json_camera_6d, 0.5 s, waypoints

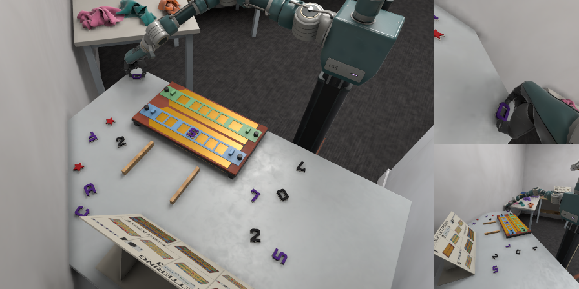R -348 -303 1341, -7 60 79, -100 -1 -8, 23, tips 15 20 125, 15 72 125, 6 44 65, -10 41 58, -21 41 53. Base. Camera 886, 6 -60 -79
{"arm": {"position": [-0.348, -0.303, 1.341], "rotation": [0.039, 0.797, -0.603, -0.997, -0.012, -0.081], "gripper": 0.023, "thumb": [0.015, 0.020, 0.125], "index": [0.015, 0.072, 0.125], "middle": [0.006, 0.044, 0.065], "ring": [-0.010, 0.041, 0.058], "little": [-0.021, 0.041, 0.053]}, "base": [0.000, 0.000, 0.000]}

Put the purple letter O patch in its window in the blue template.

{"arm": {"position": [-0.336, -0.326, 1.286], "rotation": [0.048, 0.798, -0.601, -0.997, -0.001, -0.081], "gripper": 0.008, "thumb": [0.016, 0.032, 0.123], "index": [0.016, 0.061, 0.123], "middle": [0.006, 0.045, 0.063], "ring": [-0.010, 0.043, 0.056], "little": [-0.022, 0.042, 0.051]}, "base": [0.000, 0.000, 0.000]}
